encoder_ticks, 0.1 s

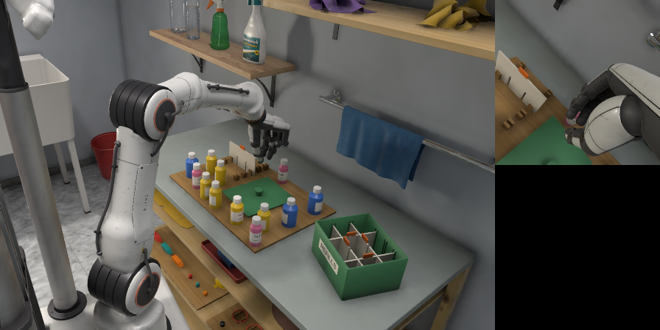R joints -33 10 100 -19 34 6, 609 358 141, 7 4 -100, 90 42 8, 13, tips 21 49 177, 34 84 178, 9 84 178, -14 57 94, -30 55 85. Torso joints 343. Base. Camera -40 -658 787, 44 75 -50, 88 -48 4
1674,2165,3181,1836,2435,2118,13,21,49,177,34,84,178,9,84,178,-14,57,94,-30,55,85,343,0,0,2048

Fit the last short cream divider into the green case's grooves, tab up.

1595,2222,3111,1656,2491,2345,12,21,49,177,34,83,178,9,84,178,-14,57,94,-30,56,84,343,0,0,2048
